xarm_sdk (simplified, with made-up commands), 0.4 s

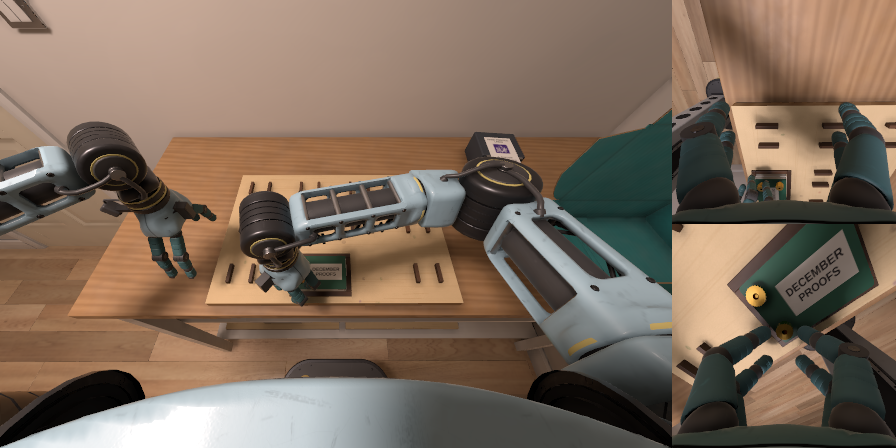R 297 90 60, 1 -1 -100, -59 -80 0, 27, tips 19 -21 131, 19 22 131, -19 21 131, -19 -21 131. L 368 294 110, 0 0 -100, 100 -1 0, 112, tips 19 65 131, 19 -65 131, -19 -66 131, -19 65 131. Base. Head 0 56. Camera 124 2 540, 56 0 -83, 0 -100 0
right.set_servo_cartesian([296.7, 89.6, 60.1, 179.9, -0.5, -36.4])
right.set_gripper_position(203)
right.move_thumb(18.7, -20.9, 131.0)
right.move_index(18.6, 21.9, 131.0)
right.move_middle(-18.6, 21.2, 131.0)
right.move_ring(-18.6, -21.1, 131.0)
left.set_servo_cartesian([367.5, 293.8, 109.9, -179.9, 0.0, 89.3])
left.set_gripper_position(850)
left.move_thumb(18.6, 65.3, 131.3)
left.move_index(18.6, -65.0, 131.3)
left.move_middle(-18.6, -65.7, 131.1)
left.move_ring(-18.6, 65.3, 131.4)
base.move(0.0, 0.0, 0.0)
head.move(0.0, 56.0)

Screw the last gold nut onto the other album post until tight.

right.set_servo_cartesian([293.6, 70.2, 60.0, 179.6, 0.1, 23.7])
right.set_gripper_position(204)
right.move_thumb(18.7, -20.6, 130.6)
right.move_index(18.6, 21.7, 130.9)
right.move_middle(-18.6, 21.2, 131.1)
right.move_ring(-18.6, -21.2, 131.1)
left.set_servo_cartesian([367.6, 293.7, 110.0, -179.9, -0.1, 89.3])
left.move_thumb(18.6, 65.2, 131.3)
left.move_index(18.6, -64.9, 131.4)
left.move_middle(-18.6, -66.5, 131.1)
left.move_ring(-18.6, 65.6, 131.4)
base.move(-0.1, 0.0, 0.0)
